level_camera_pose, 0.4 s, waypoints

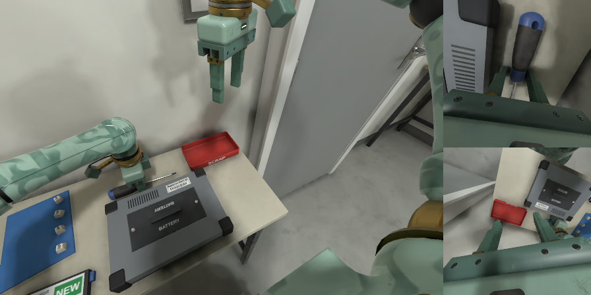R 12 178 329, -1 100 0, -51 0 -86, 60. L -252 489 302, -5 100 -2, -45 -1 89, 39. Base. Camera 505, 0 73 68, 100 0 0
R503544332499600500449500414060 L437622325495600498455499589039 B500500500

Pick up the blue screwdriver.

R503545332499600500449500414060 L437622325495600498455499589000
